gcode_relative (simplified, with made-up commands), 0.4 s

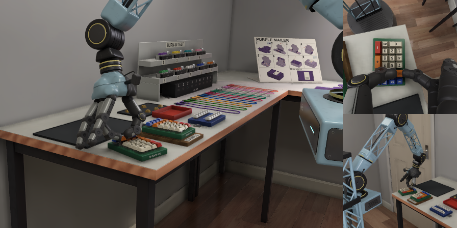R 617 -5 34, -29 25 -92, 54 84 6, 10, tips 0 -19 157, 30 113 166, 0 15 161, -30 110 168. Camera 286 900 340, 21 -95 -24, -97 -23 4

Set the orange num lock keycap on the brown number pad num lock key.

G91 G1 X-0.6 Y0.4 Z-5.4 A0.0 B0.0 C0.0 S0.0
